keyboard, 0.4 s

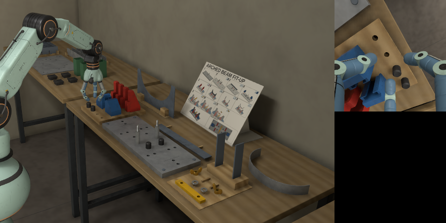R -332 726 1813, 0 100 0, -89 0 45, 46, tips 0 -31 147, 27 15 146, -27 15 146. Base. Camera 1706, 1 40 92, 100 -4 0

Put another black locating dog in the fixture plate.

> a18 f35 w57 q1 x1
